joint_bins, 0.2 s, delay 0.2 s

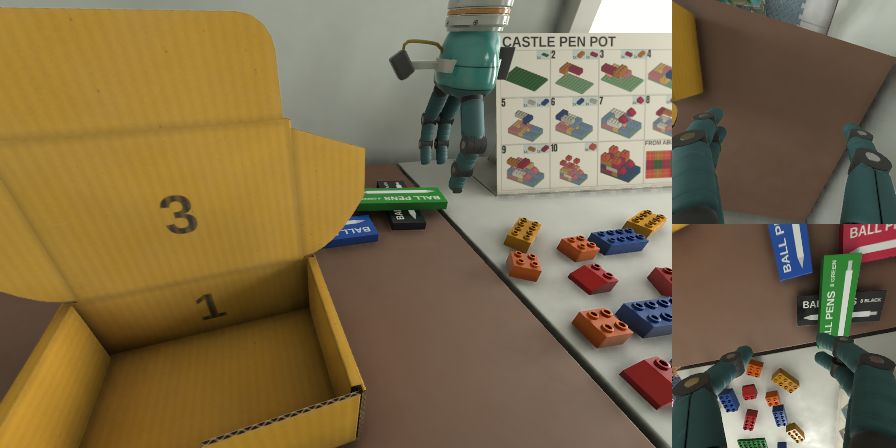R joints 58 62 -40 99 76 -99 63, 469 -296 902, -1 0 -100, 94 -34 -1, 70, tips 0 -44 145, 12 43 147, -12 43 147. L joints 54 68 -36 110 81 -100 -42, 427 303 928, -1 0 -100, -1 100 0, 126, tips 0 76 145, 12 -74 147, -12 -74 147. Torso joints 477. Base. Head -22 34. Camera 190 -33 1048, 77 -30 -56, -37 -93 0

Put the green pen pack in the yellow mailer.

143 112 122 86 121 132 106 142 128 128 128 128 128 128 128 128 128 128 128 128 128 128 128 128 255 128 128 128 128 128 128 128 128 128 128 128 128 128 128 128
